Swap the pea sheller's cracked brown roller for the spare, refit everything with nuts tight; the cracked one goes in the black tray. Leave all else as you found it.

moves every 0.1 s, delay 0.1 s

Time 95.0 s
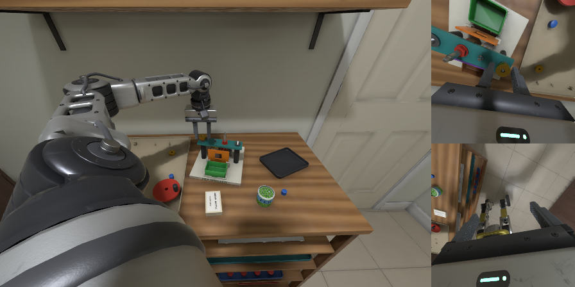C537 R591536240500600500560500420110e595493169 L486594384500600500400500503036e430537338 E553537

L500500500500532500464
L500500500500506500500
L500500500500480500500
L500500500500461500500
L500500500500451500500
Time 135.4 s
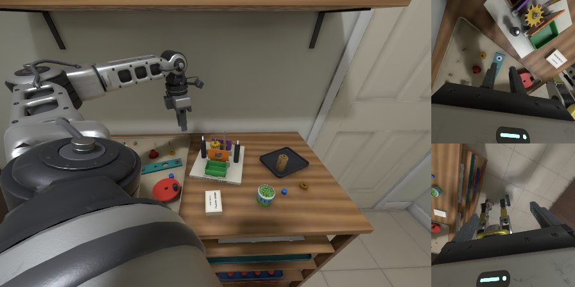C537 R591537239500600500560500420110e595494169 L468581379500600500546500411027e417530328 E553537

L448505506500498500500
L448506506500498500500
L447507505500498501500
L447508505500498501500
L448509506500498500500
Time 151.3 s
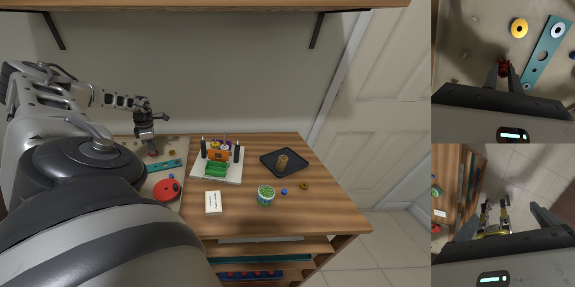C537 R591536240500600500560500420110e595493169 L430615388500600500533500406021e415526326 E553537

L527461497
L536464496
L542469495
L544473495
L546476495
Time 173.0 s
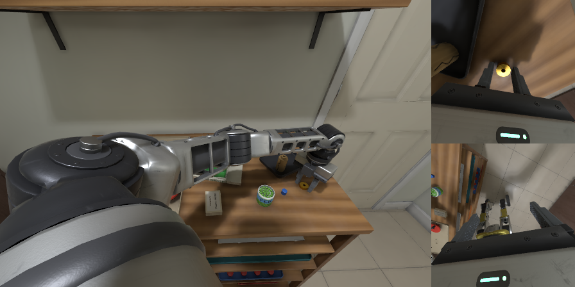C537 R591536240500600500560500420110e595493169 L579622346500600500560500420037e510562329 E553537

hold
L500500500500500500462
hold
hold
hold
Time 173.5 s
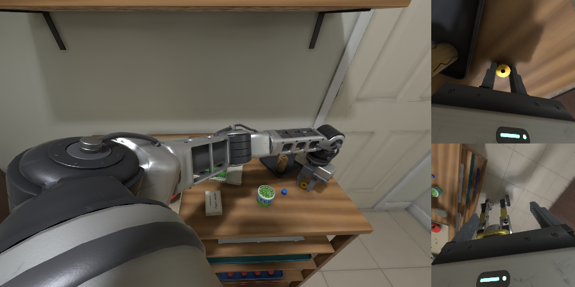C537 R591536240500600500560500420110e595493169 L579623346500600500560500420028e510562329 E553537

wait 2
L500498500
L500496500
L500492500
L498487500500499500500
L491476504500493500500
L482466508500486500500
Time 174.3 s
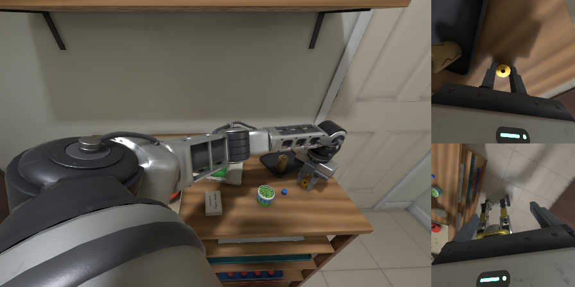C537 R591536240500600500560500420110e595493169 L579618346500600500561500421028e509561330 E553537

L472464511500478500500
L465467513500471500500
L461471515499467501500
L460473517499466501500
L458475517499466501500e463492514
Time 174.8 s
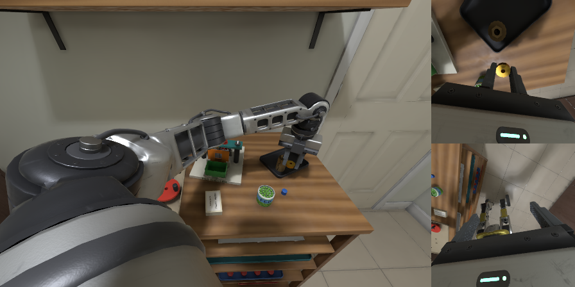C537 R591536240500600500560500420110e595493169 L562600353500600500591500459028e493558340 E553537

L457477517500467500500e460485515
L457478517500467500500e461482513
L457479517499466501500e461482509
L457480517499466501500e461482506
L456481518500467500500
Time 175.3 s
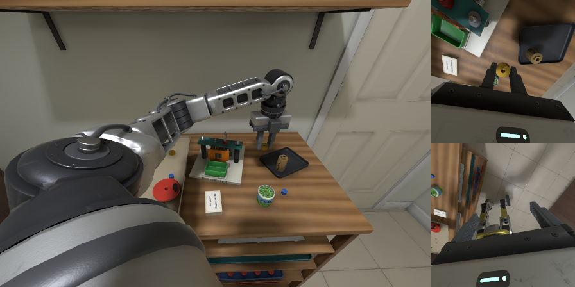C537 R591536240500600500560500420110e595493169 L540589362500600500599500515028e472551346 E553537

L455483518500467500500
L455484518500467500500
L455486518500467500500
L454488518499467501500
L454491519499467501500
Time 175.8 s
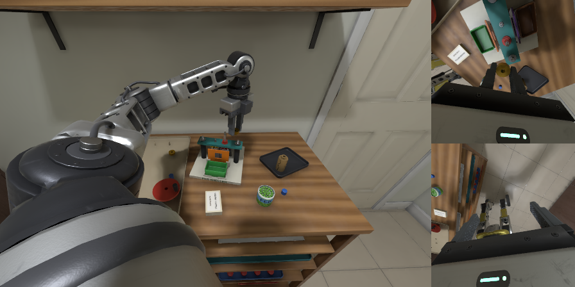C537 R591536240500600500560500420110e595493169 L513579372501600500566499575028e451544346 E553537

L454495520500467500500
L454503519500467500500
L457510517500468500500
L468520512500474501500
L481526507500482501500
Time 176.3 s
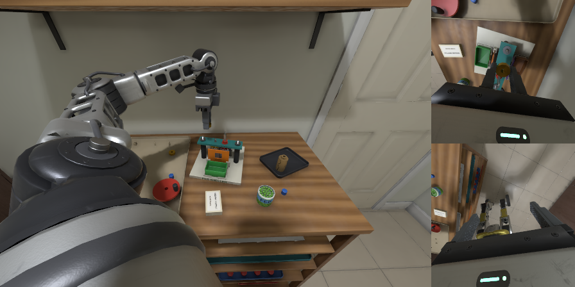C537 R591536240500600500560500420110e595493169 L491579382501600500516500599028e433537340 E553537

L492523504501491500500
L498515501
L500508499500500500500
L501504500
L501502500
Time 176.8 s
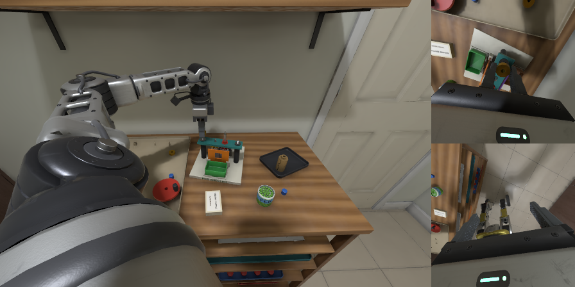C537 R591536240500600500560500420110e595493169 L486589383500600500499500600028e430536338 E553537

L500501500
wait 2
L500501500
L500503501
L500505501
L500506500
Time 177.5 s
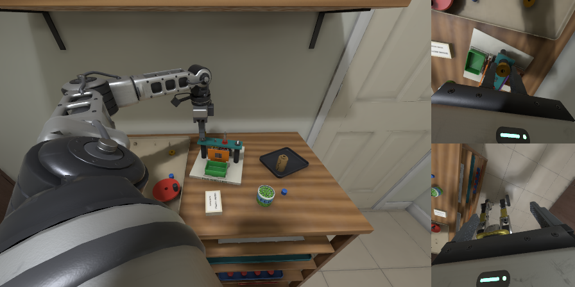C537 R591536240500600500560500420110e595493169 L486591384500600500499500600028e430536338 E553537

L500506500
L500505500
L500505500
hold
hold
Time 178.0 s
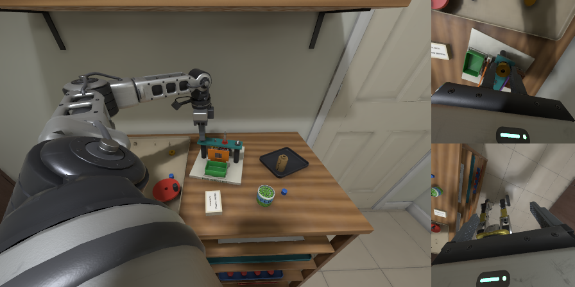C537 R591536240500600500560500420110e595493169 L486594384500600500499500600028e430536338 E553537

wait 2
L500501500500502500500
L500501500500513500500
L500501500500527500500
L500501500500541500500
L500501500500550500500
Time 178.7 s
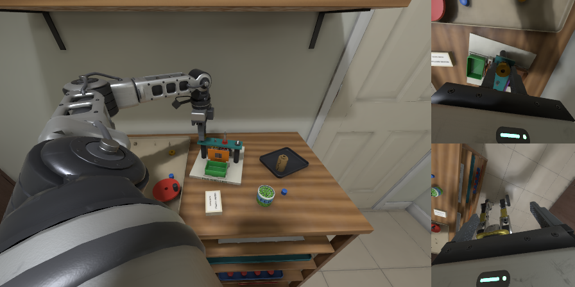C537 R591536240500600500560500420110e595493169 L486594384500600500512500599028e430536338 E553537

L500501500500553500500
L500501500500554500500
L500501500500554500500
L500501500500554500500
L500501500500554500500
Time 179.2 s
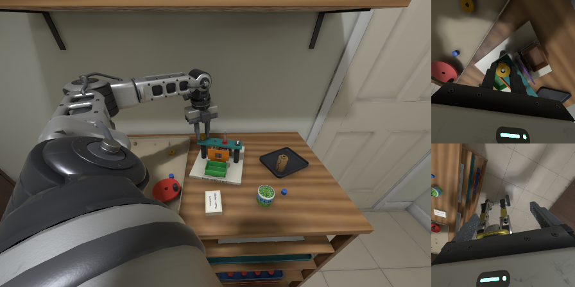C537 R591536240500600500560500420110e595493169 L486594384500600500588500548028e430537338 E553537

L500501500500554500500
L500501500500554500500
L499501500500554500500
L499501500500554500500
L499500500500555500500
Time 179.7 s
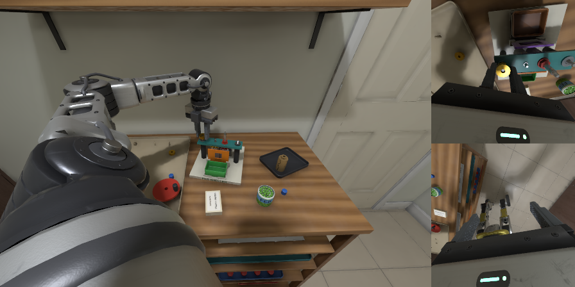C537 R591536240500600500560500420110e595493169 L486594384500600500587500451028e430537338 E553537

L499500500500555500500
L499500500500554500500
L499500500500554500500
L499500500500554500500
L499500500500554500500
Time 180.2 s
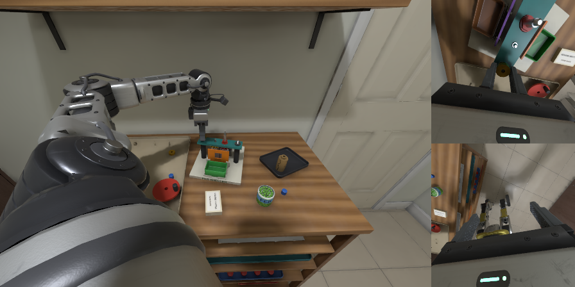C537 R591536240500600500560500420110e595493169 L486594384500600500494500400028e430537338 E553537

L499500500500554500500
L499500500500554500500
L499500500500554500500
L499500501500554500500
L499500501500554500500
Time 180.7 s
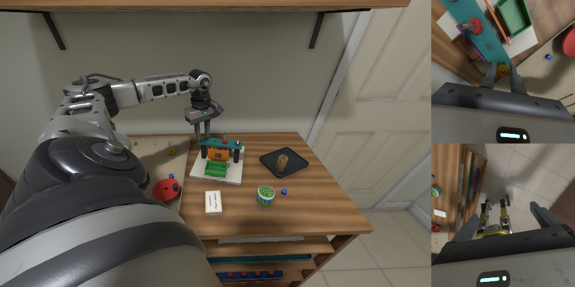C537 R591536240500600500560500420110e595493169 L486594384500600500412500453028e430537338 E553537

L499500501500554500500
L499500501500553500500
L500500501500545500500
L500500501500532500510
L500500501500506500508
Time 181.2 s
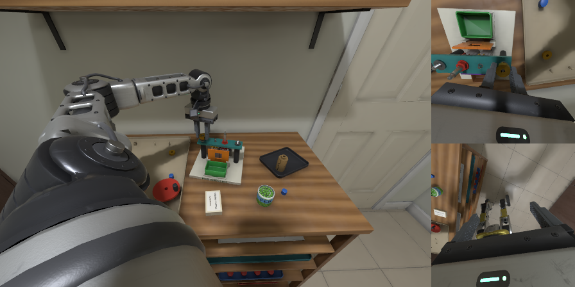C537 R591536240500600500560500420110e595493169 L486594384500600500411500545028e430537338 E553537

L500500500500480500500
L500500499500462500500
L500500500500452500500
L500500500500448500500
L500500500500447500500
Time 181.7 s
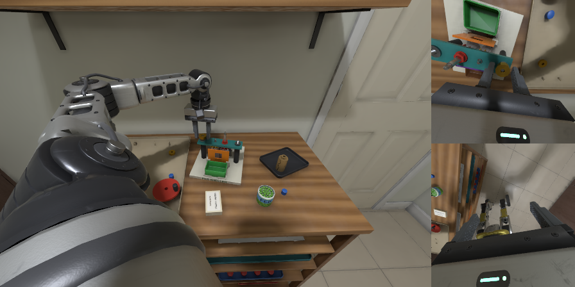C537 R591536240500600500560500420110e595493169 L486594384500600500400500508036e430537338 E553537

L500500500500447500500
L500500500500447500500
L501500500500447500500
L501500500500447500500
L500500500500447500500
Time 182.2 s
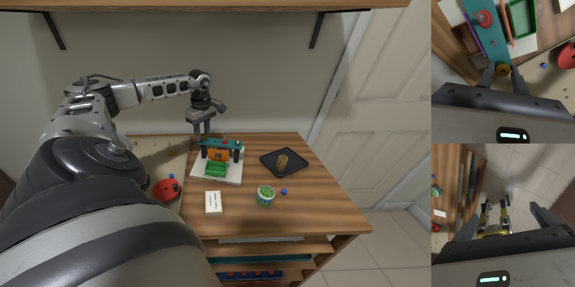C537 R591536240500600500560500420110e595493169 L486594384500600500431500427036e430537338 E553537

L499500500501447500500
L500500500501447500500
L500500500500447500500
L500500500500447500500
L500500500500447500500
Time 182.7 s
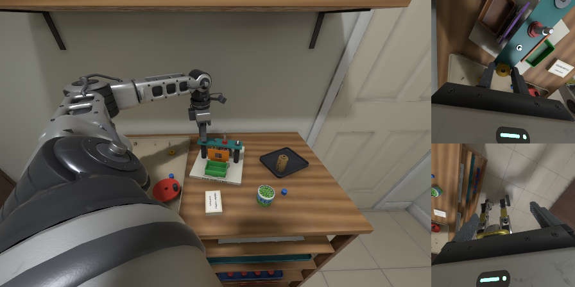C537 R591536240500600500560500420110e595493169 L486594384500600500533500406036e430537338 E553537

L500500500500447500500
L500500500500447500500
L500500500500447500500
L500500500500447500500
L500500500500447500500
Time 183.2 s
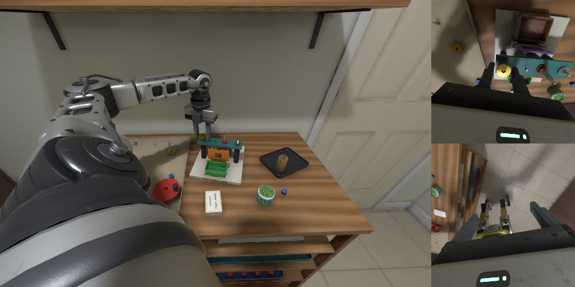C537 R591536240500600500560500420110e595493169 L486594384500600500597500477036e430537338 E553537

L500500500500447500500
L500500500500447500500
L500500500500447500500
L500500500500447500500e500497501
L500500500500447500500
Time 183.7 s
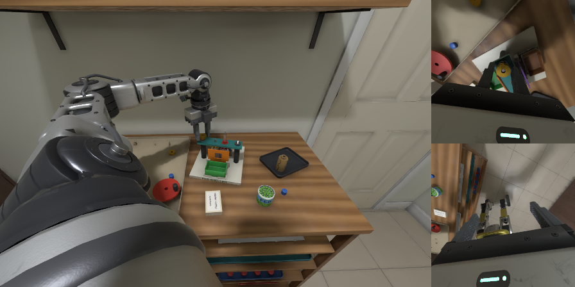C537 R591536240500600500560500420110e595493169 L486594384500600500572500569036e430537338 E553537

L500500500500447500500
L500500500500449500500
L500500500500456500500
L500500500500466500500
L500500500500481500500
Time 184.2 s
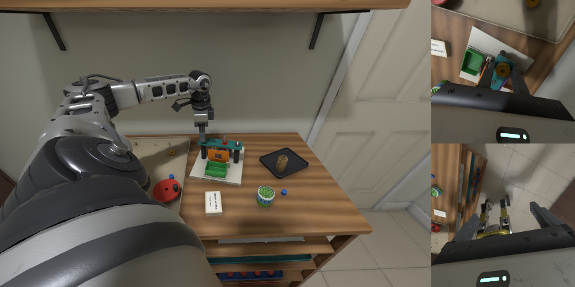C537 R591536240500600500560500420110e595493169 L486594384500600500494500600036e430537338 E553537

L500500500500493500500
hold
hold
L500500500500514500464
L500500500500529500500
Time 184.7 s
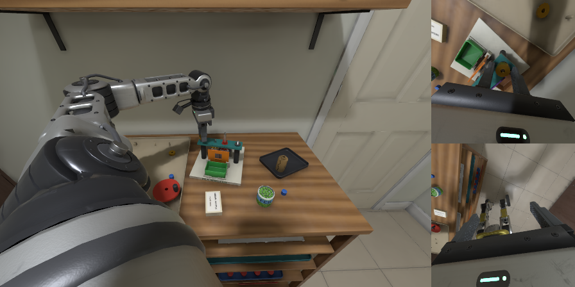C537 R591536240500600500560500420110e595493169 L486594384500600500469500595036e430537338 E553537

L500500500500541500500
L500500500500548500500
L500500500500552500500
L500500500500553500500
L500500500500553500500
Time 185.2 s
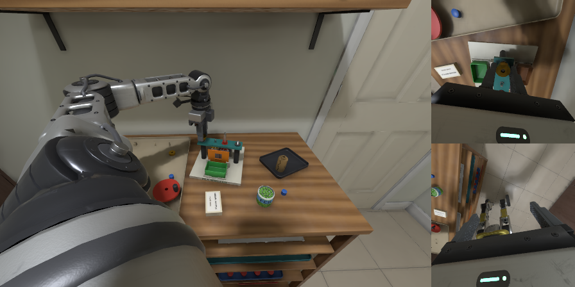C537 R591536240500600500560500420110e595493169 L486595384500600500544500590029e430537338 E553537

L500500500500553500500
L500500500500553500500
L500500500500553500500
L500500500500553500500
L500500500500554500500
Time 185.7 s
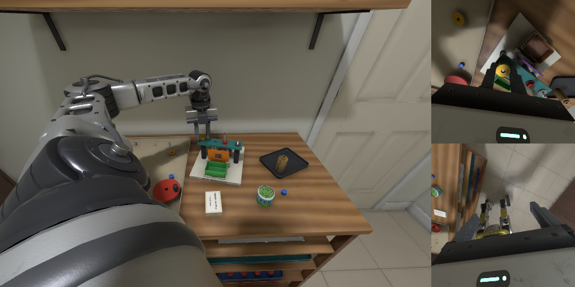C537 R591536240500600500560500420110e595493169 L486595384500600500598500522029e430538338 E553537

L499500500500554500500
L499500500500553500500
L499500500500553500500
L500500500500553500500
L500500500500553500500
